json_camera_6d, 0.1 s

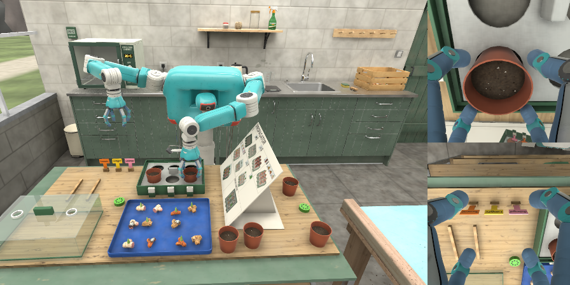R -454 -100 1185, -2 89 45, 74 32 -59, 80, tips 0 -46 123, 46 0 123, 0 46 123, -47 0 123. L -102 127 1093, -1 89 45, -75 -31 58, 75, tips 0 44 123, 44 0 123, 0 -44 123, -44 0 123. Base. Camera 692, 2 -90 -45
{"right": {"position": [-0.454, -0.100, 1.185], "rotation": [0.672, -0.317, 0.670, 0.741, 0.316, -0.593], "gripper": 0.080, "thumb": [0.000, -0.046, 0.123], "index": [0.046, 0.000, 0.123], "middle": [0.000, 0.046, 0.123], "ring": [-0.047, 0.000, 0.123]}, "left": {"position": [-0.102, 0.127, 1.093], "rotation": [-0.658, 0.332, -0.676, -0.753, -0.307, 0.582], "gripper": 0.075, "thumb": [0.000, 0.044, 0.123], "index": [0.044, 0.000, 0.123], "middle": [0.000, -0.044, 0.123], "ring": [-0.044, 0.000, 0.123]}, "base": [0.000, 0.000, 0.000]}

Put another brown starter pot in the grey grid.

{"right": {"position": [-0.454, -0.100, 1.185], "rotation": [0.672, -0.316, 0.670, 0.741, 0.316, -0.593], "gripper": 0.080, "thumb": [0.000, -0.047, 0.123], "index": [0.047, 0.000, 0.123], "middle": [0.000, 0.046, 0.123], "ring": [-0.046, 0.000, 0.123]}, "left": {"position": [-0.086, 0.090, 1.073], "rotation": [-0.651, 0.320, -0.688, -0.758, -0.310, 0.573], "gripper": 0.082, "thumb": [0.000, 0.048, 0.123], "index": [0.048, 0.000, 0.123], "middle": [0.000, -0.047, 0.123], "ring": [-0.048, 0.000, 0.123]}, "base": [0.000, 0.000, 0.000]}
